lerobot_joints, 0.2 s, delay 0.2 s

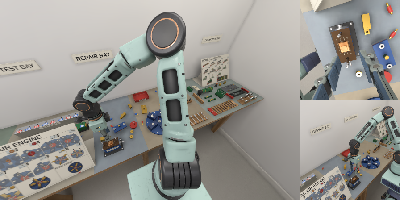R joints 21 35 70 124 -44 52 -15, 339 228 161, 0 0 -100, 100 2 0, 42. Torso joints 425. Base. Camera -6 104 713, 65 -27 -71, -38 -92 0
{"j1.pos": 21.1, "j2.pos": 35.4, "j3.pos": 70.4, "j4.pos": 124.0, "j5.pos": -44.0, "j6.pos": 51.9, "j7.pos": -15.0, "grip.pos": 31, "t1.pos": 424.9, "forward.pos": 0.0, "left.pos": 0.0, "turn_left.pos": 0.0}

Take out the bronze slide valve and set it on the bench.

{"j1.pos": 14.7, "j2.pos": 37.9, "j3.pos": 64.3, "j4.pos": 126.3, "j5.pos": -48.8, "j6.pos": 46.9, "j7.pos": -7.8, "grip.pos": 31, "t1.pos": 425.0, "forward.pos": 0.0, "left.pos": 0.0, "turn_left.pos": 0.0}
